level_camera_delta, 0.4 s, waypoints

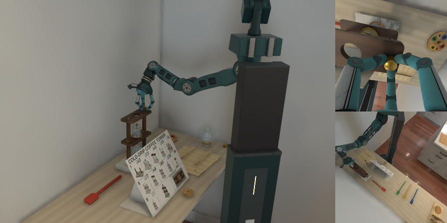R -114 764 2083, 0 100 -1, 73 0 69, 18, tips 0 -17 150, 14 8 150, -16 9 151. Base. Camera 1094, 1 35 94, 100 -3 0

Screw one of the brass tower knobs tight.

R499498499501597500485t500520489i476486482m526485481 B500500500
